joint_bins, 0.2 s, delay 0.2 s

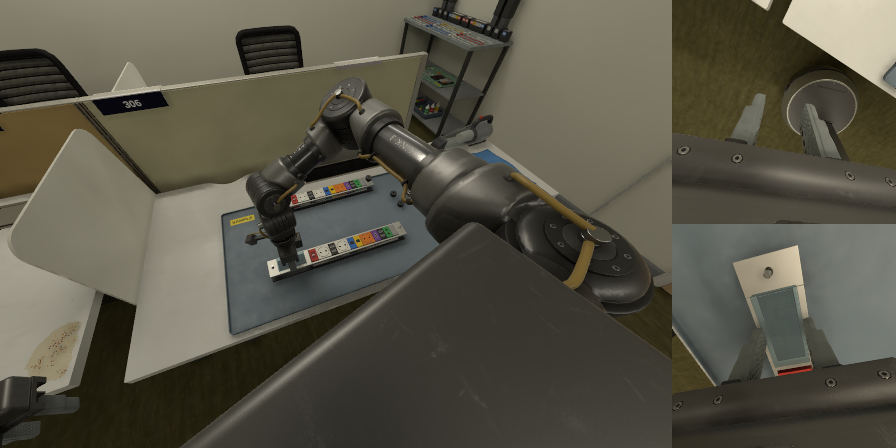R joints 89 14 -122 102 -59 -7 -78, 465 -128 56, 0 0 -100, 96 -28 0, 43. L joints 118 55 -129 139 -68 -1 169, 360 350 207, 0 0 -100, 0 -100 0, 42. Torso joints 739. Base. Head -36 53. Camera 110 -44 687, 49 -36 -80, -59 -81 0

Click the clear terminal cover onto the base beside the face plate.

125 127 127 124 130 127 125 76 128 128 128 127 128 128 127 97 128 128 128 128 128 128
